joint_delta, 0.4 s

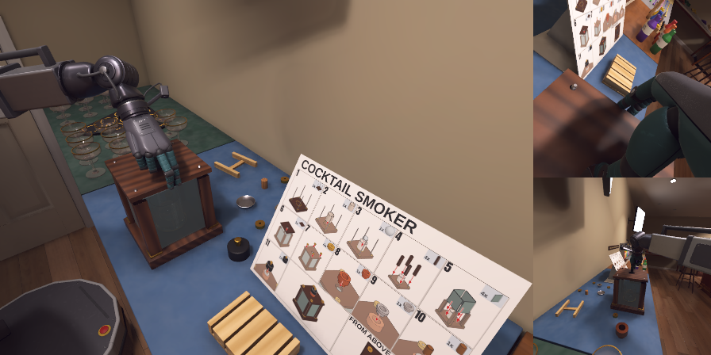R joints 54 97 115 -28 -73 54, 385 -591 1077, 2 0 -100, -25 -97 -1, 69, tips 16 5 123, 24 88 123, 7 89 123, -8 29 64, -17 31 56. Torso joints 706. Base. Camera 71 -1134 1457, 64 52 -56, 61 -79 -2

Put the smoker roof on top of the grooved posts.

R498497500498501505485t504532495i499481500m499484498r500500499l500500501 B500500500
